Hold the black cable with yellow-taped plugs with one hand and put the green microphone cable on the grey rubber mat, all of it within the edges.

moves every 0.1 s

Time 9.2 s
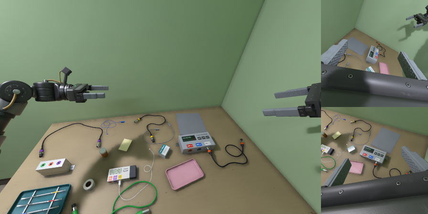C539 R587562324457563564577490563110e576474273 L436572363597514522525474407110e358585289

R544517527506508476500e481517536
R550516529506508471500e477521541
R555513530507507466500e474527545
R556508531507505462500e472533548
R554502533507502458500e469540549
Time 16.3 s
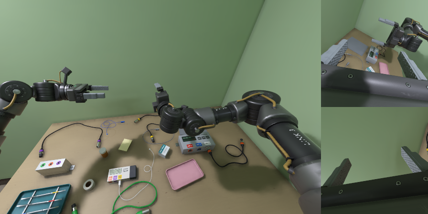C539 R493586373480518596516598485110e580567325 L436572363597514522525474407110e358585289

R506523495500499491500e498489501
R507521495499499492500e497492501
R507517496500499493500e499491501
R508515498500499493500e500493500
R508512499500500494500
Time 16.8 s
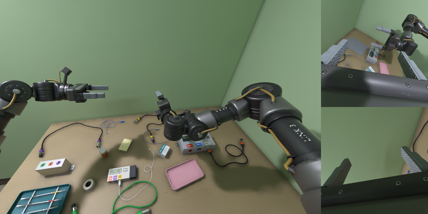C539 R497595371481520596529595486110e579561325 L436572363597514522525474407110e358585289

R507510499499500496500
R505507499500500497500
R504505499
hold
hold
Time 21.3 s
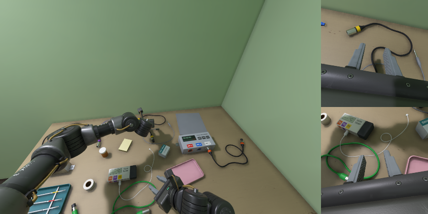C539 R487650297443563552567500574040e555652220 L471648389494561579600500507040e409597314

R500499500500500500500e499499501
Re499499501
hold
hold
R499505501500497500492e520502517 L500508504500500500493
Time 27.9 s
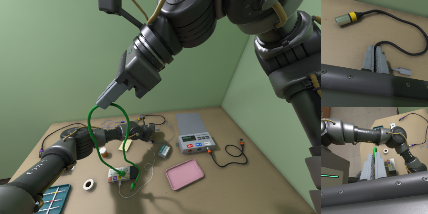C539 R465537297426566487483500599005e570520319 L472666395494561579600500507005e417598315

R516467506
R515468506
R513471506
R508481503500500501500
hold
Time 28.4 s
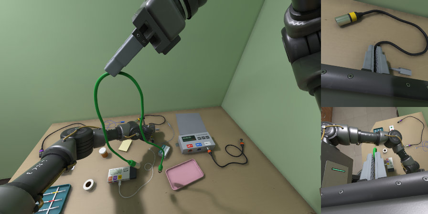C539 R472522299426566487483500598005e575512314 L472666395494561579600500507005e416598315

R500499500
hold
hold
hold
hold
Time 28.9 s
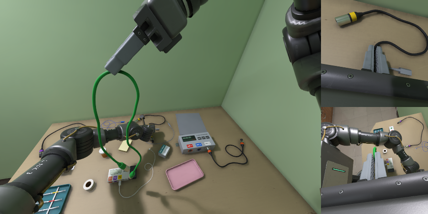C539 R472522299425565487483500598005e576512314 L472666395494561579600500507005e417598315

hold
hold
hold
hold
hold
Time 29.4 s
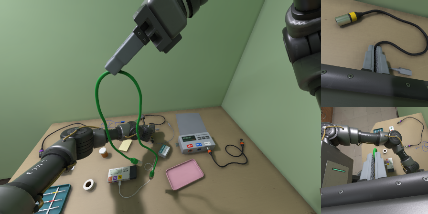C539 R472522299425565487483500598005e576512314 L472666395494561579600500507005e417598315

hold
hold
hold
hold
hold
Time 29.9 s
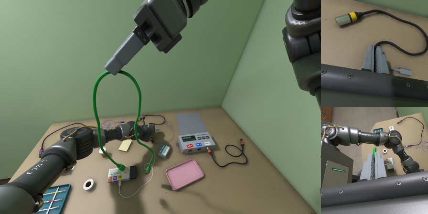C539 R472522299425565487483500598005e576512314 L472666395494561579600500507005e417598315

hold
hold
hold
hold
hold
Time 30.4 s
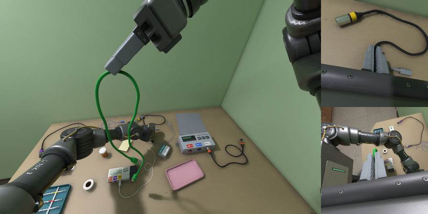C539 R472522299425565487483500598005e576512314 L472666395494561579600500507005e417598315

hold
hold
hold
hold
hold
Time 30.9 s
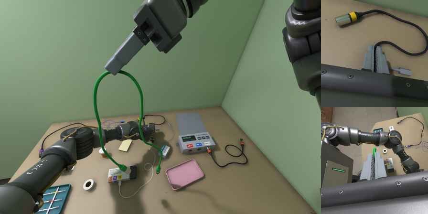C539 R472522299425565487483500598005e576512314 L472666395494561579600500507005e417598315

hold
hold
hold
hold
hold
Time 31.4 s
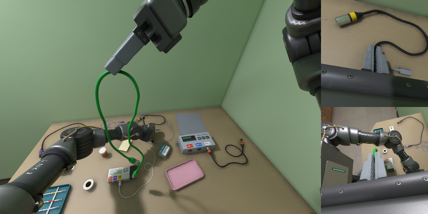C539 R472522299425565487483500598005e576512314 L472666395494561579600500507005e417598315

hold
hold
hold
hold
hold
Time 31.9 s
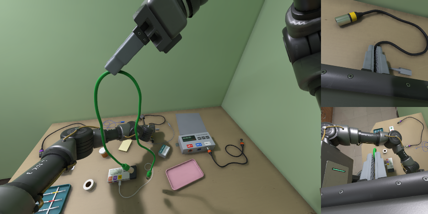C539 R472522299425565487483500598005e576512314 L472666395494561579600500507005e417598315

hold
hold
hold
hold
hold
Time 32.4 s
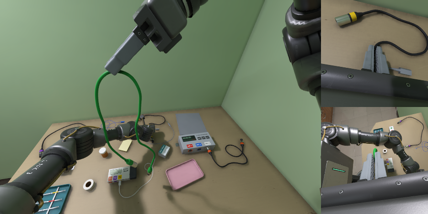C539 R472522299425565487483500598005e576512314 L472666395494561579600500507005e417598315

hold
hold
hold
hold
hold
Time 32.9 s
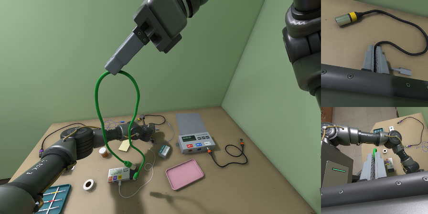C539 R472522299425565487483500598005e576512314 L472666395494561579600500507005e417598315

hold
hold
hold
hold
hold
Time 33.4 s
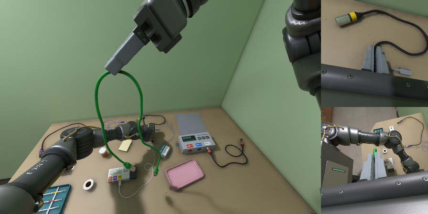C539 R472522299425565487483500598005e576512314 L472666395494561579600500507005e417598315

hold
hold
hold
hold
hold
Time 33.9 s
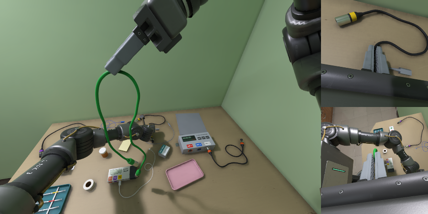C539 R472522299425565487483500598005e576512314 L472666395494561579600500507005e417598315

hold
hold
hold
hold
hold
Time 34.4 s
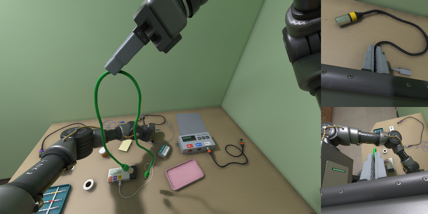C539 R472522299425565487483500598005e576512314 L472666395494561579600500507005e417598315

hold
hold
hold
hold
hold
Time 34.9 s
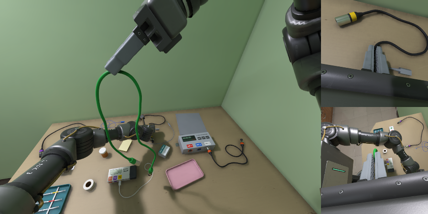C539 R472522299425565487483500598005e576512314 L472666395494561579600500507005e417598315

hold
hold
hold
hold
hold
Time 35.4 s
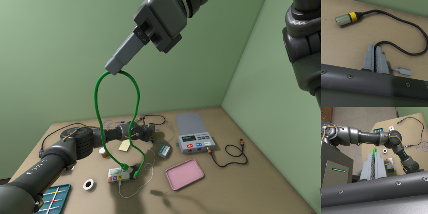C539 R472522299425565487483500598005e576512314 L472666395494561579600500507005e417598315

hold
hold
hold
hold
hold
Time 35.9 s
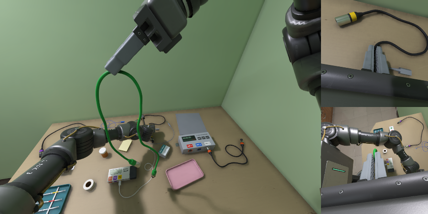C539 R472522299425565487483500598005e576512314 L472666395494561579600500507005e417598315

hold
hold
hold
hold
hold
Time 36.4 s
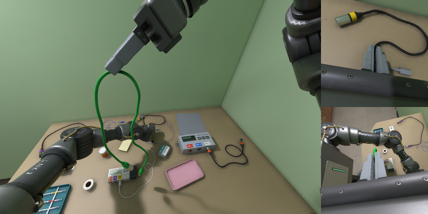C539 R472522299425565487483500598005e576512314 L472666395494561579600500507005e417598315

hold
hold
hold
hold
hold
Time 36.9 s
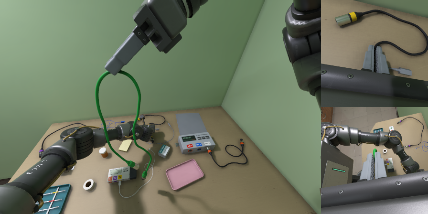C539 R472522299425565487483500598005e576512314 L472666395494561579600500507005e417598315

hold
hold
hold
hold
hold
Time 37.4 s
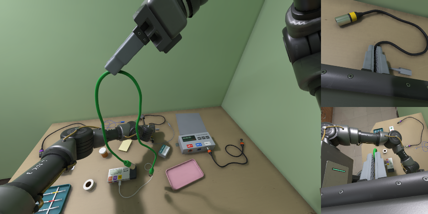C539 R472522299425565487483500598005e576512314 L472666395494561579600500507005e417598315

hold
hold
hold
hold
hold
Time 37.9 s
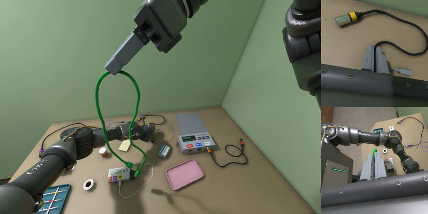C539 R472522299425565487483500598005e576512314 L472666395494561579600500507005e417598315

hold
hold
hold
hold
hold
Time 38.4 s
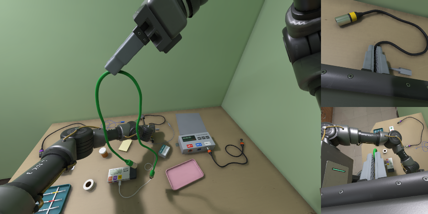C539 R472522299425565487483500598005e576512314 L472666395494561579600500507005e417598315

hold
hold
hold
hold
hold
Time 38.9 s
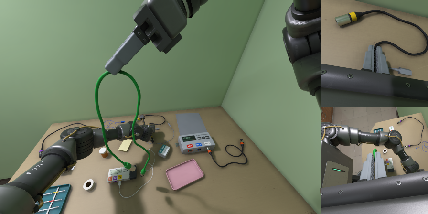C539 R472522299425565487483500598005e576512314 L472666395494561579600500507005e417598315

hold
hold
hold
hold
hold
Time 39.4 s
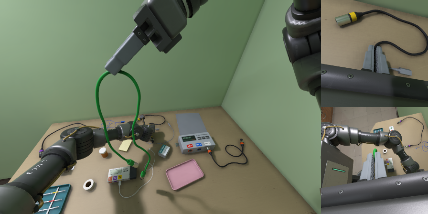C539 R472522299425565487483500598005e576512314 L472666395494561579600500507005e417598315

hold
hold
hold
hold
hold
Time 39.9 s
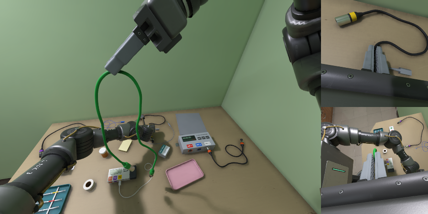C539 R472522299425565487483500598005e576512314 L472666395494561579600500507005e417598315

hold
hold
hold
hold
hold
